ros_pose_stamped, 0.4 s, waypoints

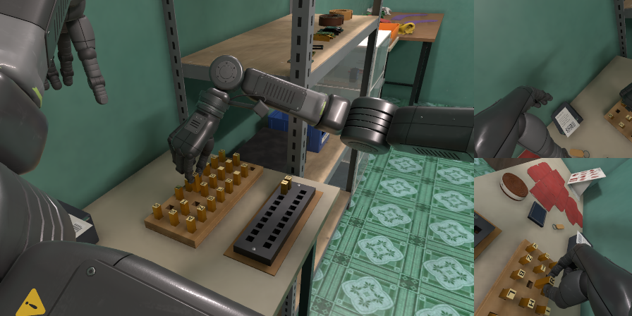R 632 -22 880, 21 3 -98, -13 99 0, 2, tips 15 34 124, 16 57 126, 7 44 68, -9 40 60, -21 40 54. L 620 162 1133, 0 0 -100, -100 0 0, 96, tips 15 12 123, 21 -106 124, 4 -106 125, -13 -107 122, -28 -104 102. Base. Camera 139 345 1283, 60 -61 -51, -73 -68 -5
right_pose: {position: {x: 0.6320, y: -0.0216, z: 0.8802}, orientation: {x: -0.063, y: 0.993, z: 0.006, w: 0.104}}
right_gripper: {position: 0.0017}
right_thumb: {thumb_x: 0.0152, thumb_y: 0.0336, thumb_z: 0.1240}
right_index: {index_x: 0.0164, index_y: 0.0566, index_z: 0.1259}
right_middle: {middle_x: 0.0066, middle_y: 0.0439, middle_z: 0.0677}
right_ring: {ring_x: -0.0094, ring_y: 0.0401, ring_z: 0.0598}
right_little: {little_x: -0.0209, little_y: 0.0398, little_z: 0.0540}
left_pose: {position: {x: 0.6202, y: 0.1621, z: 1.1329}, orientation: {x: 0.707, y: -0.707, z: -0.001, w: 0.001}}
left_gripper: {position: 0.0960}
left_thumb: {thumb_x: 0.0151, thumb_y: 0.0120, thumb_z: 0.1231}
left_index: {index_x: 0.0211, index_y: -0.1057, index_z: 0.1242}
left_middle: {middle_x: 0.0040, middle_y: -0.1062, middle_z: 0.1253}
left_ring: {ring_x: -0.0125, ring_y: -0.1069, ring_z: 0.1215}
left_little: {little_x: -0.0281, little_y: -0.1044, little_z: 0.1022}
base: {forward: 0.0000, left: 0.0000, turn_left: 0.000}

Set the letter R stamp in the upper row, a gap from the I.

right_pose: {position: {x: 0.6066, y: -0.0444, z: 0.8907}, orientation: {x: 0.223, y: 0.969, z: -0.024, w: 0.103}}
right_gripper: {position: 0.0000}
right_thumb: {thumb_x: 0.0168, thumb_y: 0.0449, thumb_z: 0.1204}
right_index: {index_x: 0.0180, index_y: 0.0462, index_z: 0.1219}
right_middle: {middle_x: 0.0066, middle_y: 0.0445, middle_z: 0.0638}
right_ring: {ring_x: -0.0102, ring_y: 0.0406, ring_z: 0.0571}
right_little: {little_x: -0.0210, little_y: 0.0404, little_z: 0.0519}
left_pose: {position: {x: 0.6202, y: 0.1613, z: 1.1329}, orientation: {x: 0.707, y: -0.707, z: -0.002, w: 0.000}}
